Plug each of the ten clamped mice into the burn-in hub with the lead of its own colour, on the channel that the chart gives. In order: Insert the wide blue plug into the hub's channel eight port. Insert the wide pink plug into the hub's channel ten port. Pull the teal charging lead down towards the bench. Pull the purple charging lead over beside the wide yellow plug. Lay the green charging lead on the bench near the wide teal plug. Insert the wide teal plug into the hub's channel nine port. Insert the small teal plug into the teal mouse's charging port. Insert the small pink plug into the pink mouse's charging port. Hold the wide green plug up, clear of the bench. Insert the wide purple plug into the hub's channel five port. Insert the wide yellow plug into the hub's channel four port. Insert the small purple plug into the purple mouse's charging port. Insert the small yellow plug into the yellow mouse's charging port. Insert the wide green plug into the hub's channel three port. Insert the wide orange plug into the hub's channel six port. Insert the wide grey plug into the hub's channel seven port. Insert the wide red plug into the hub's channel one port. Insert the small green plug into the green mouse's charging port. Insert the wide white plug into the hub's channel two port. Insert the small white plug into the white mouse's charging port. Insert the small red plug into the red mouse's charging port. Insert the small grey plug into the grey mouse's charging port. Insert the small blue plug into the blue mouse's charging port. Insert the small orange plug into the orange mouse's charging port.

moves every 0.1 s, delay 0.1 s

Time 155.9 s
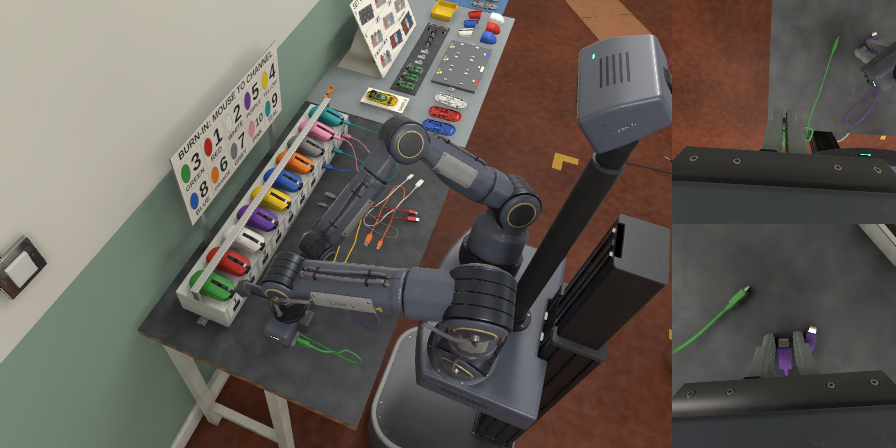C553 R484799408479597490459501591021e543693454 L484741356499600500540500592003e555658333

R515500507
R510499504
hold
hold
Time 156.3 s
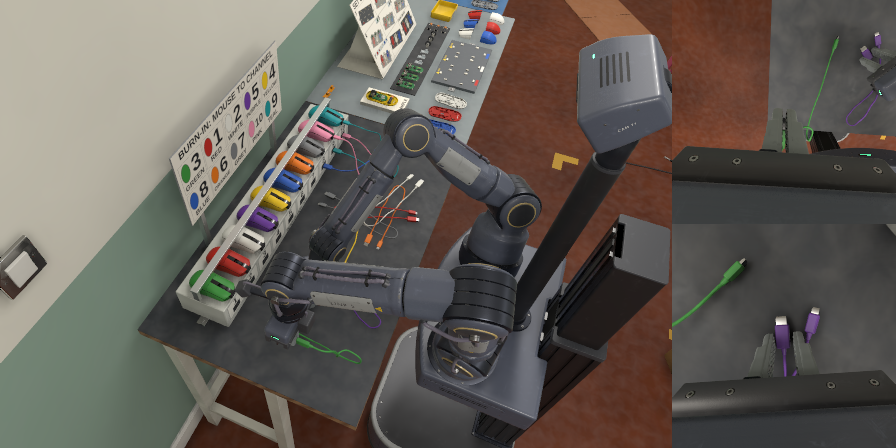C553 R489799410478597490459501591021e546690455 L484741356499600500540500592003e555658333

R501499500500500500479
hold
hold
hold
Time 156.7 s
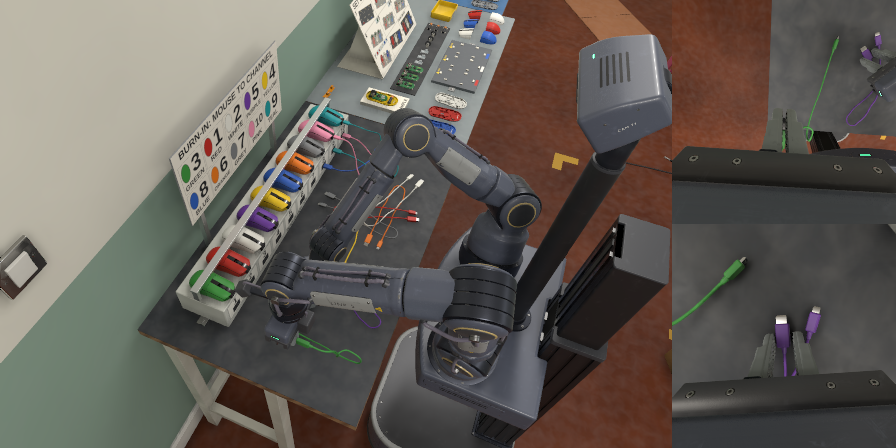C553 R489799410479597490459501591017e546689455 L484741356499600500540500592003e555658333

hold
hold
R503487502
R506473502
